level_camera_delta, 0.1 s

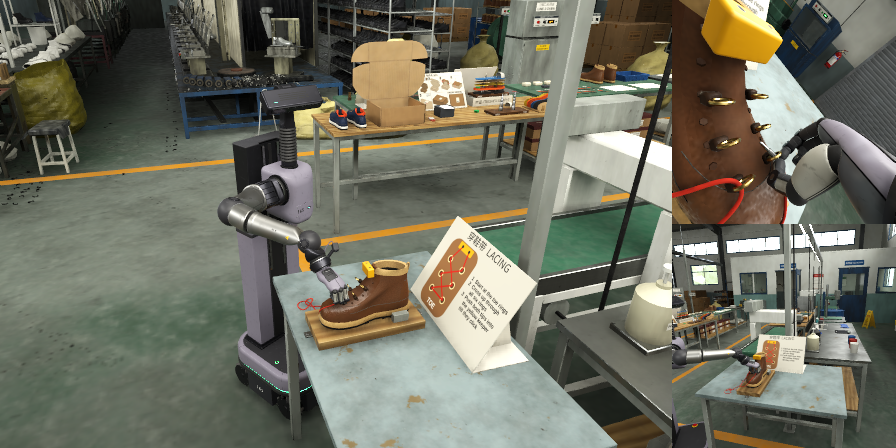R 9 852 1204, 15 99 1, 57 -7 -82, 0, tips 15 32 90, 16 44 91, 6 36 58, -8 35 51. Base. Camera 968, 0 44 90, 100 1 0

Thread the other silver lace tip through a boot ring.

R501500500500500500500t500497500i499506500m500500503r500499503 B500500500
